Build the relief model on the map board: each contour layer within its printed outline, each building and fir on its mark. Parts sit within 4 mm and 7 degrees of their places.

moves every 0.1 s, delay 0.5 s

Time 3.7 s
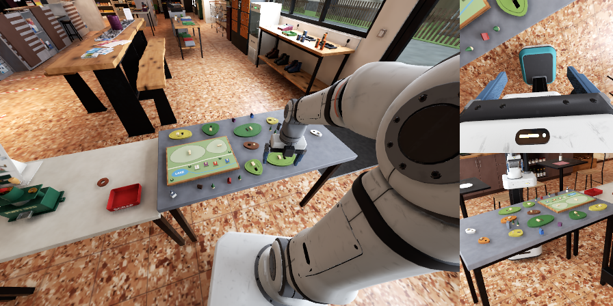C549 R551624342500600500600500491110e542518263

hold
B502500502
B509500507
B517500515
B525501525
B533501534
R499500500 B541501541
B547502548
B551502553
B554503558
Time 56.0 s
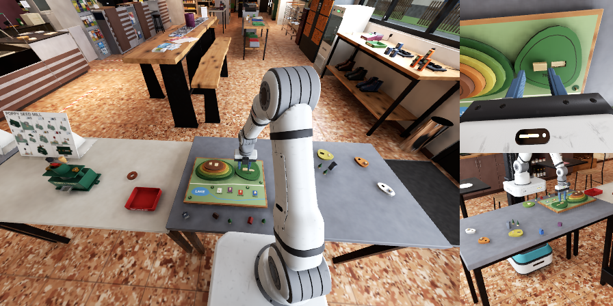C549 R515673369500600501600500500040e528539319

R449495455500488501500
R449495456500488501500
R449495456499488500500
R449496456499487500500
R449497456499487501500
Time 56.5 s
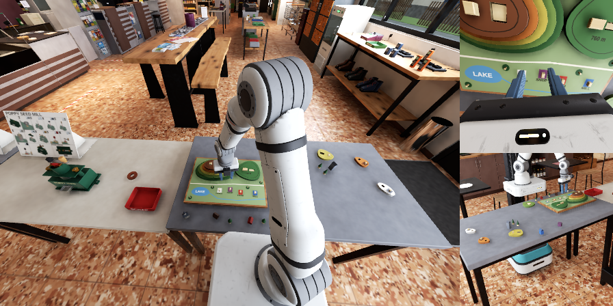C549 R492670350500600500598499519040e516533305

R450501458499488501500
R453506461500489501500
R463510469500491500500
R475513478499494500500
R487510490
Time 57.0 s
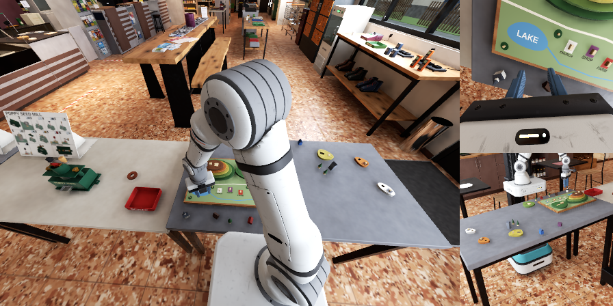C549 R466668327501600500592499540040e504532292

R495505497
R499500500500500501500
hold
R500500500
R500505501
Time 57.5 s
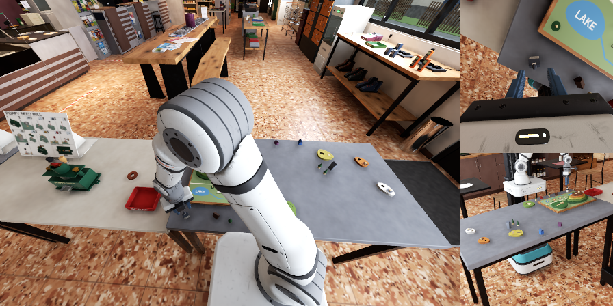C549 R450673313501600500586499552040e493536287

R500511501
R500520501
R500527501
R500526500
R500521500
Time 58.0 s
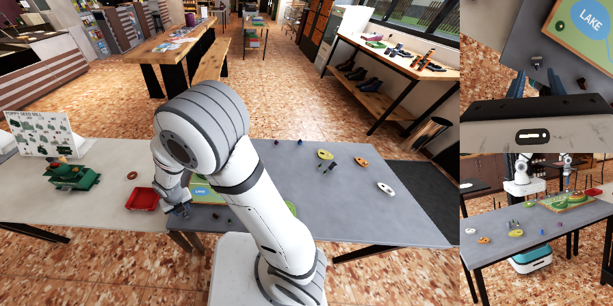C549 R449673314500600500586500552040e492536288

R500515500
R501511500500501500477
R500506500
hold
hold
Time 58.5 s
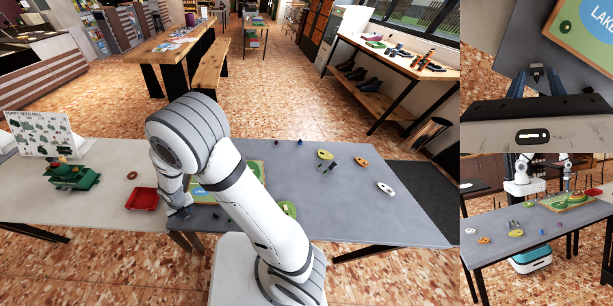C549 R450686314500600500586500552040e485543292

hold
hold
R500499500
R501492501500499500491
R503483503500498500500
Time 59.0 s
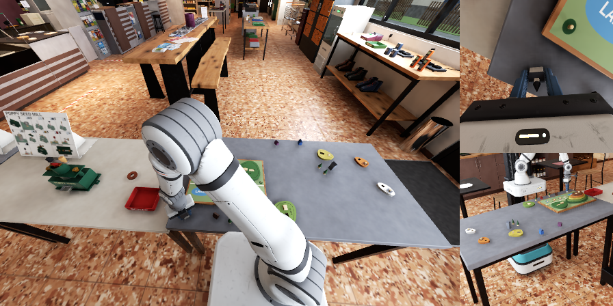C549 R450688314500600500586500551025e483545293

R514478511500490500500
R527477523500480500500
R539480532500472500500
R545483537500468500500
R547485538501467499500
R547486539501466499500
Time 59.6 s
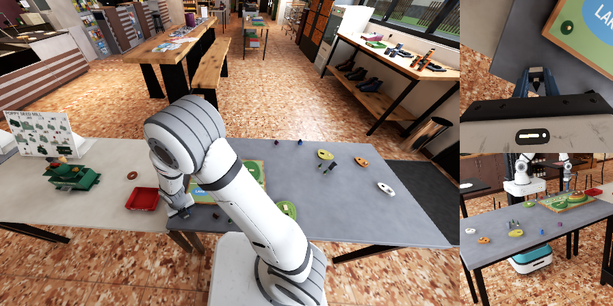C549 R452682316500600500583500556025e488541293

R546492538501467499500
R544500535501469499500
R533508527501477499500
R520513516500486499500
R508511507500493499500
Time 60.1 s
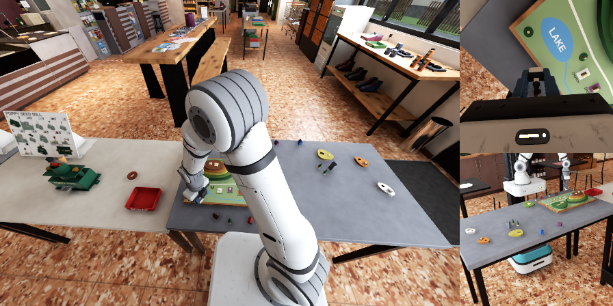C549 R474673333499600500541500591025e505534299

hold
hold
R500500500
hold
R501502500
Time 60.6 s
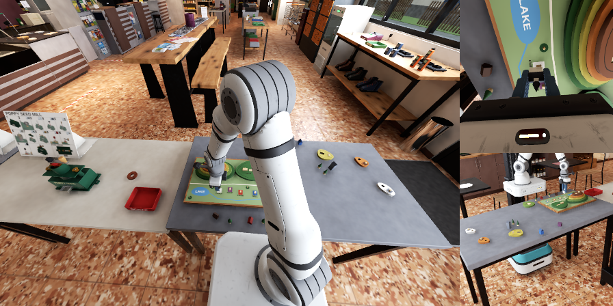C549 R488676345500600499508501600025e511536307

R501504500
R500506500
R500506501
R500505500
R500505500
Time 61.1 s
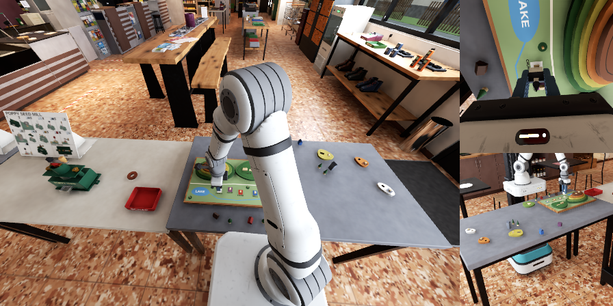C549 R488677345500600500507500600025e511536307

R500506500
R500506500
R500506500
R500506500
R500506500
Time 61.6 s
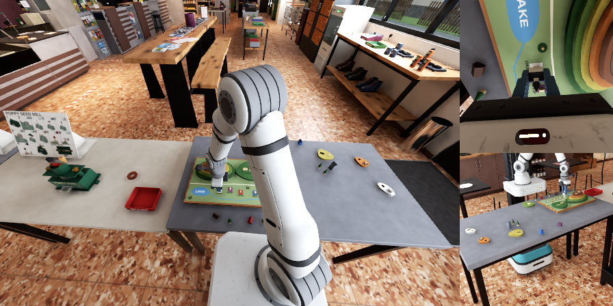C549 R488680345500600500507500600025e510538310

R500504500
hold
hold
R500501500500500500510
hold
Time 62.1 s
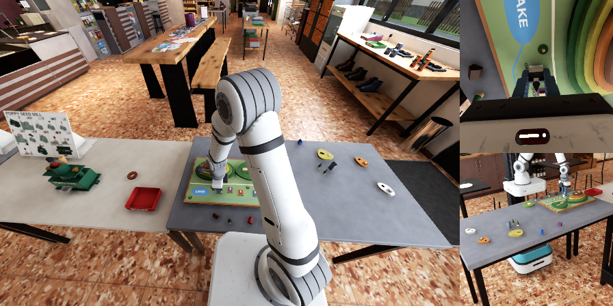C549 R488683345500600500507500600025e508540312

hold
hold
R500497500
R500487499
R501474500
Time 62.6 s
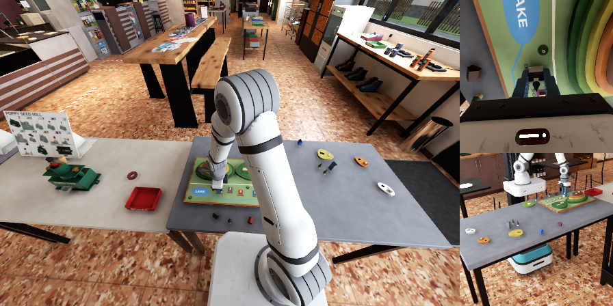C549 R488683345500600500507500600031e508540312

R504459503
R511453510500498500505
R526464525500495500500
R540481539500493500500
R547496547499492500500
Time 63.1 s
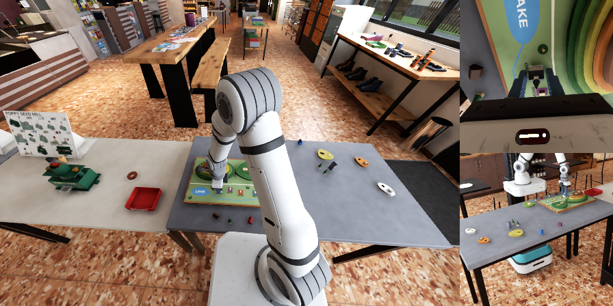C549 R488679345500600500507500600035e510537308

R549502548500491499500
R549505547500491499500
R549507548501491499500
R549509548501492500500
R549510548501492499500
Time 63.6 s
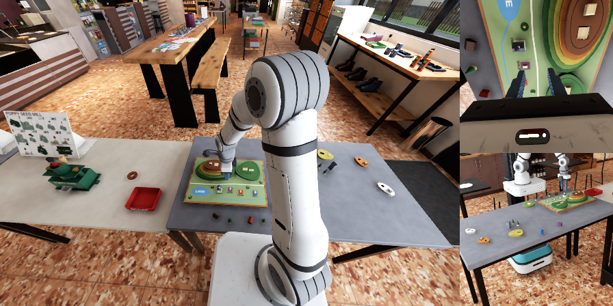C549 R502664359499600500498500600040e523532306

R549510547500491499500
R549510548500491499500
R549510548501491500500
R549509547501491500500
R549509547501491499500
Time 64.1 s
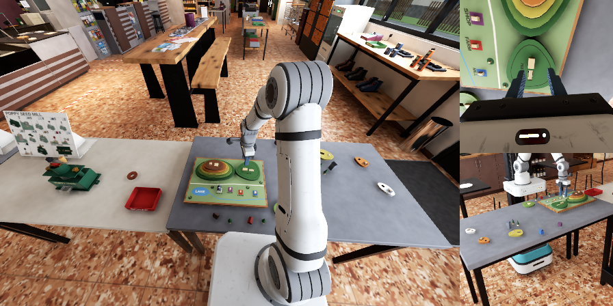C549 R530668386500600500481500598040e534540321

R549509547500492499500
R548509547500492499500
R548508547501492500500
R546510545501492500500
R542512541501492500500
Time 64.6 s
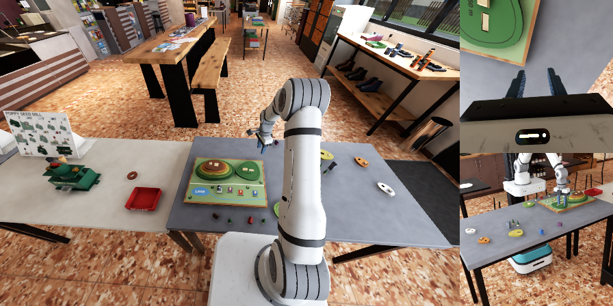C549 R553672408500600500467500595040e547555336

R531515530501494499500
R519514519501497499500
R508509509
R502503503500499500500
hold
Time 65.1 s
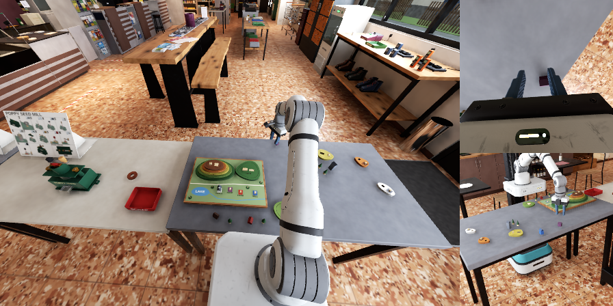C549 R578677432499600499453500588040e559578348

hold
R499505500
R499511499501499500500
R499516499
R500517500
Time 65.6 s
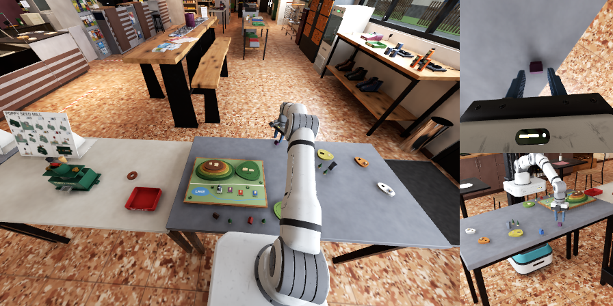C549 R582680436500600499451500587040e562588351

R500514500
R500510500500500500477
hold
hold
R500500500
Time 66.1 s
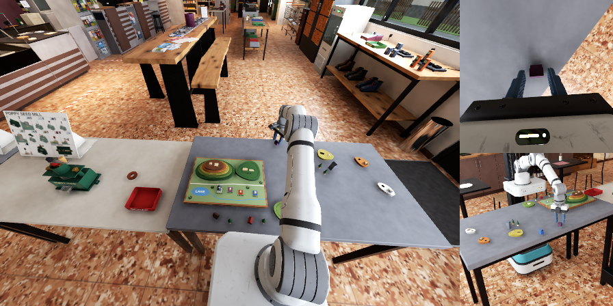C549 R582686435500600500450500587040e562590352

hold
hold
R499499499500500500491
R499490498
R496480495500501500500
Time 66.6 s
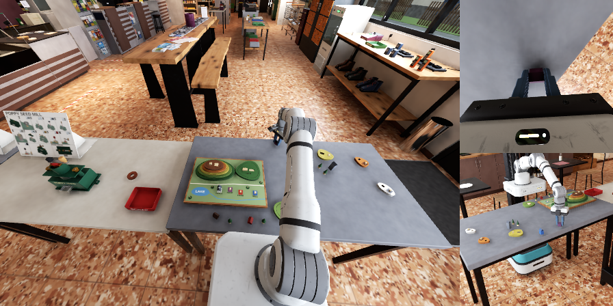C549 R582688436500600500450500587025e562592353

R485474483500503500500
R472476469500506500500
R463481459500508500500
R459487454499509500500
R457494452499509500500
R457498451499509500500
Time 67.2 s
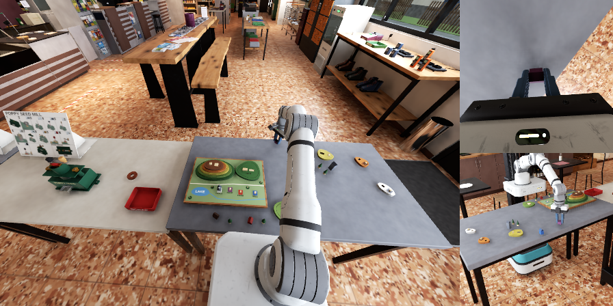C549 R579682432500600500452500588025e561584350

R457499450499509501500
R457498451499509501500
R457496452500509500500
R457494452500509500500
R457492451499509501500
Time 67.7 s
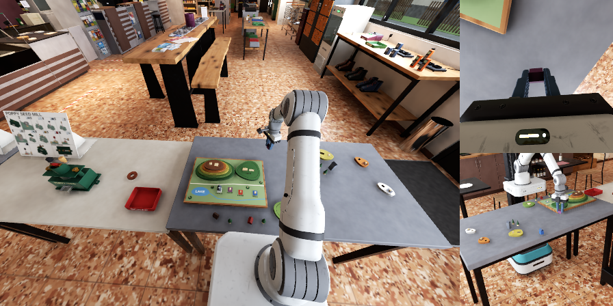C549 R556677407501600501468500595025e550558338

R457492451499509501500
R457493452499509500500
R457494452499509500500
R457496452499509501500
R457498452500509501500
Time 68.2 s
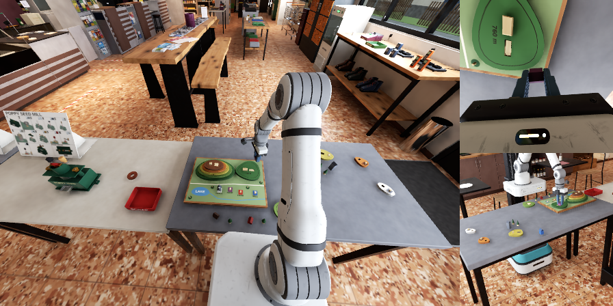C549 R534674382500600500483500599025e538544325

R459502454500508501500
R462507458499508500500
R473512470499506500500
R483515483
R493510493500501501500
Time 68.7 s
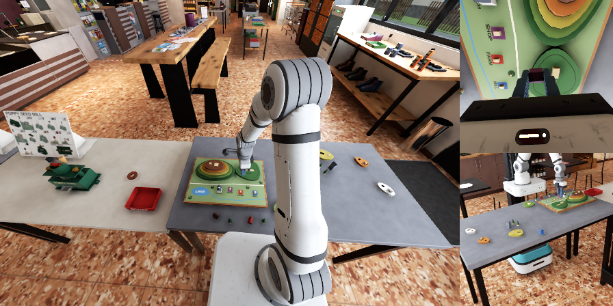C549 R512672357500600501500499600025e527535311

R498504498
hold
hold
hold
R500502500
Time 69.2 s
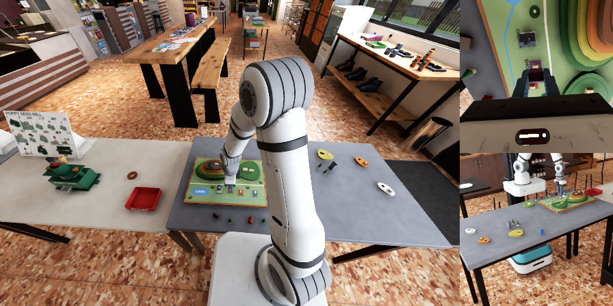C549 R502677346500600500507500600025e518535309

R500505500
R499506500
R499506501
R500505500
R500506500
R500506500
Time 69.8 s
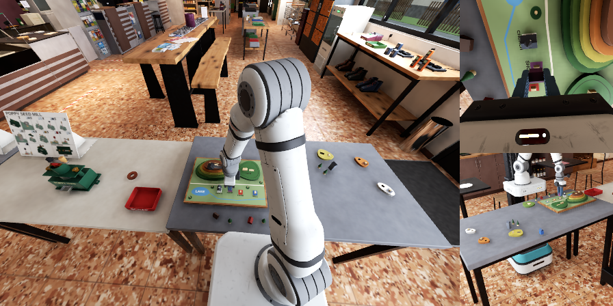C549 R502678346500600500507500600025e518535310

R500506500
R500505500
R500506500
R500506500
R500504500
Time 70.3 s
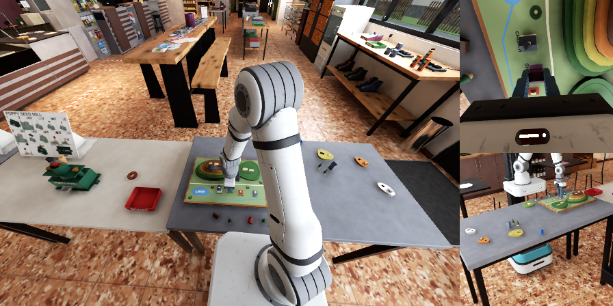C549 R502682346500600500507500600025e517537312

hold
hold
R500501500500500500510
hold
hold
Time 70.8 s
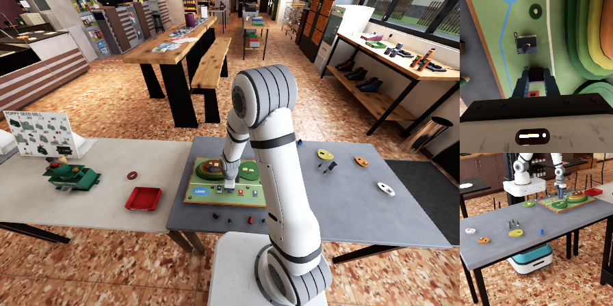C549 R501684346500600500507500600025e516539314

hold
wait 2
R500498500
R500492500
R500483500
R500472500
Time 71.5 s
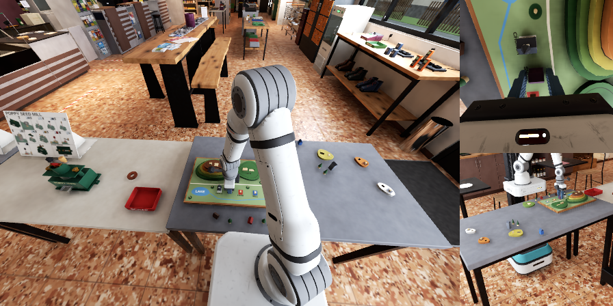C549 R501684346500600500507500600035e516539314

R500464499
R500460499
R500462500
R500471501
R500482500
R500492500
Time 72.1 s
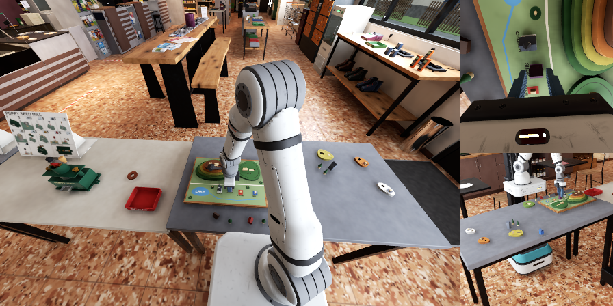C549 R501676346500600500507500600035e519533306

hold
hold
hold
B499500499
B495500494
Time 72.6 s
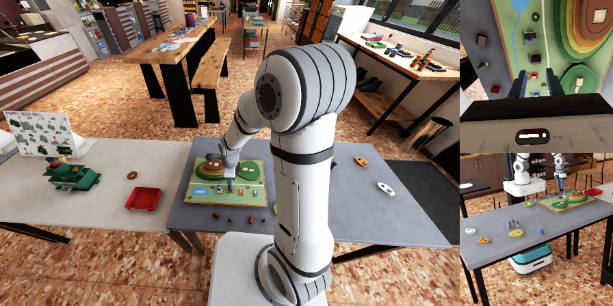C549 R501661346500600500507500600035e524527296

B488500485
B479501472
R501499498 B471501459
B464501448
R501500500 B457502435
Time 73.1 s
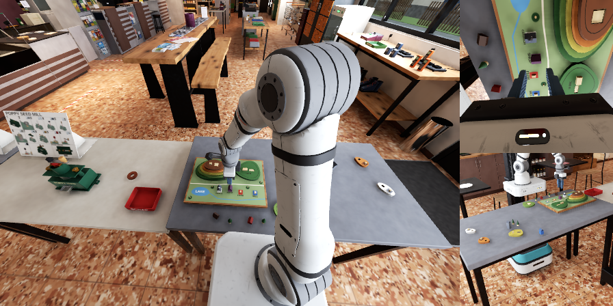C549 R501661346500600500507500600035e524527295

B451503423
R500499500 B446503415
R501499500 B442503407
R501500500 B440504400
B440505395
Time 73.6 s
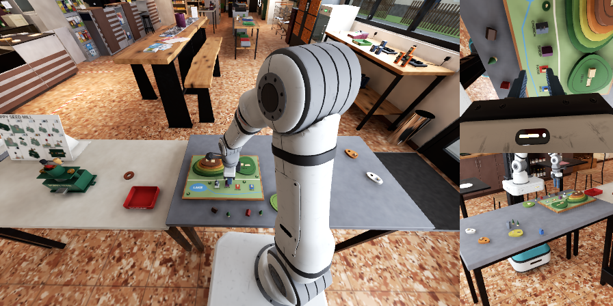C549 R502661346500600500507500600035e524527294

R500500500 B441505392
B441508392
B443509395
B450506405
B454508412
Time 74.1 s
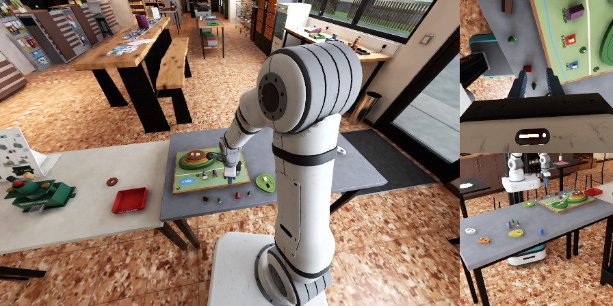C548 R502661347500600500507500600035e525527297

B458511427
R495500497 B466508445
B475506460
R503501504 B481508476
R496499499 B489509494
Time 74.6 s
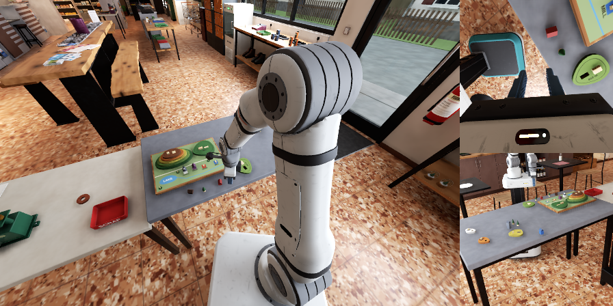C549 R501661346500600500507500600035e522527295

R496499498 B498508500
B506508493
B514508478
B521507458
R501500501 B528506434
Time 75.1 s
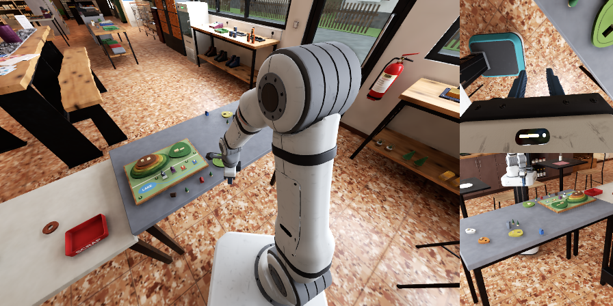C548 R502660347500600501507499600035e525527297

B535504411
R502501502 B540502393
B544500378
B547497366
R502500501 B549494363
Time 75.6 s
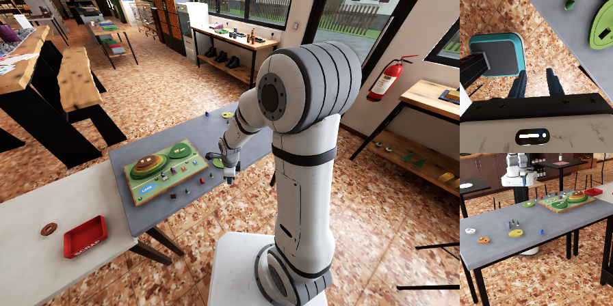C548 R502661346500600500507500600035e525527298

B549493362
B550489368
B549486381
B540490395
B536485418
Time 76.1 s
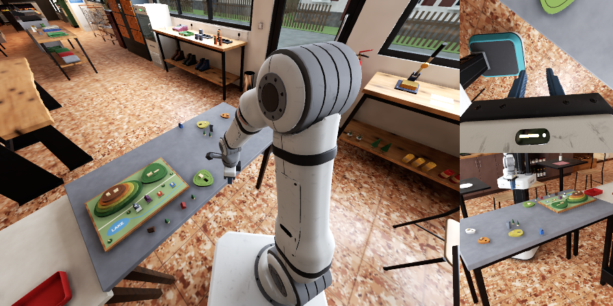C549 R502661346500600500507500600035e524527296

R499500498 B533479458
B524479466
B515478480
R498499498 B507475500
R501499500
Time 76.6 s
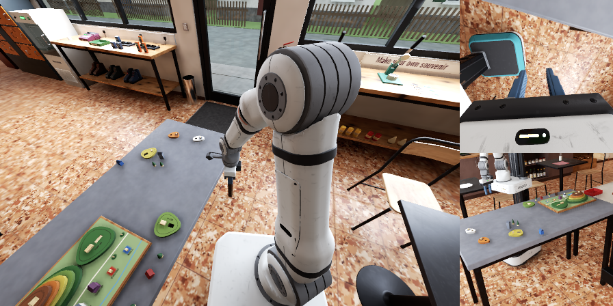C548 R503661347500600500507500600035e527527299

hold
hold
hold
hold
hold
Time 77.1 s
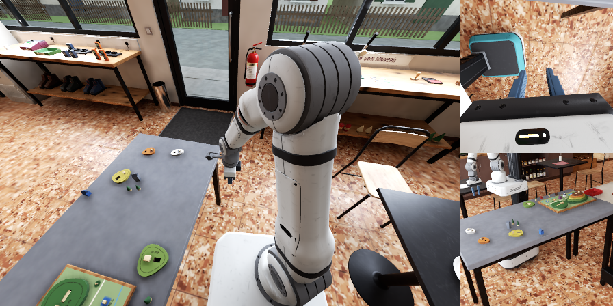C549 R502661346500600500507500600035e524527296

hold
hold
B500500500
B501500503
B501500508
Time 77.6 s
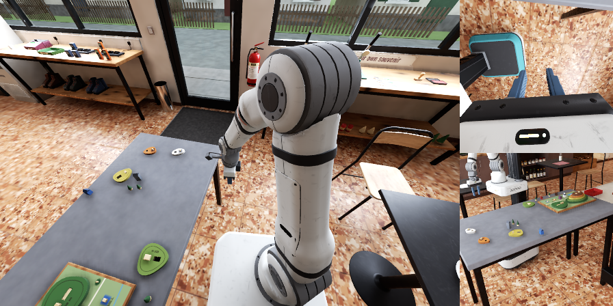C549 R502661346500600500507500600035e524527296

B501500516
B504500528
B508501539
R499500501 B511501551
R499500500 B513501562
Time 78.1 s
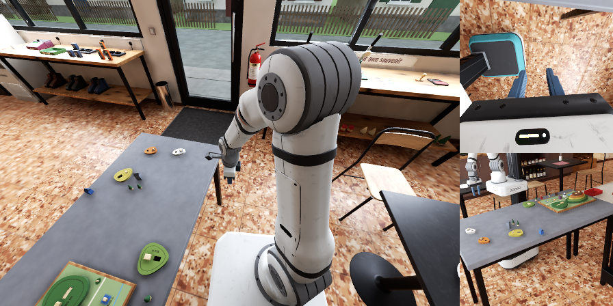C549 R502661346500600500507500600035e524527296

B515502572
B518504584
R499501501 B520504593
R499500500 B522505600
B524507606
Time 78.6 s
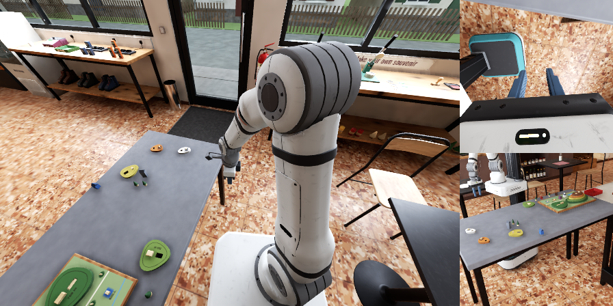C549 R502661346500600500507500600035e524527296

B525508608
B523506609
B526510606
B528515597
R496504504 B525509591
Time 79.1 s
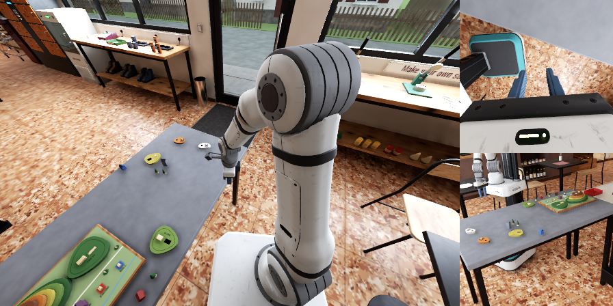C549 R501660346500600500507500600035e524527296

B525510593
B528516585
B526515585
B524511584
B527517579
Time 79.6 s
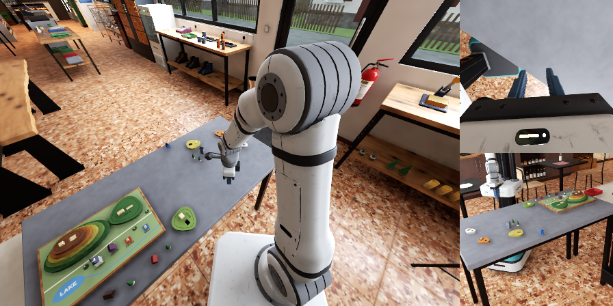C549 R502661346500600500507500600035e524527295

R497502504 B526519575
B522513570
B520515568
B519520559
R495504506 B515518558
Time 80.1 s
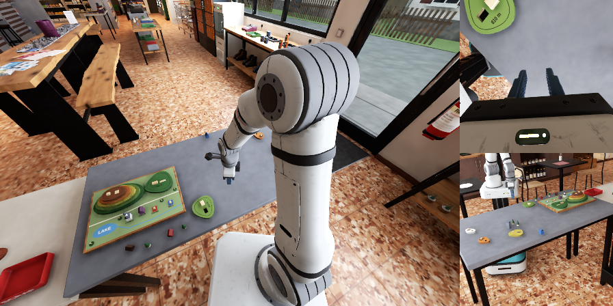C548 R500660347499600501507499600035e519527300

B513517556
B512521545
B509522538
B506521532
B505522525
